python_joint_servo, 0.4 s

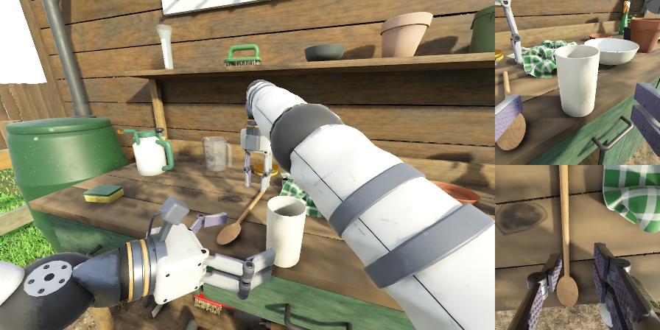R joints 136 -6 -59 34 54 -101 -151, 541 -285 102, -3 4 -100, -78 -62 0, 39. L joints 124 26 72 119 -15 9 115, 361 -158 100, 15 -96 -22, -99 -15 -1, 120. Torso joints 402. Camera 131 -43 326, 83 -43 -34, -46 -89 0
right.servo_j([2.367, -0.109, -1.030, 0.593, 0.946, -1.770, -2.638])
right.gripper.move(0.039)
left.servo_j([2.171, 0.455, 1.259, 2.077, -0.260, 0.149, 2.000])
left.gripper.move(0.120)
torso.move(0.402)

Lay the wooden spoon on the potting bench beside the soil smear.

finish()
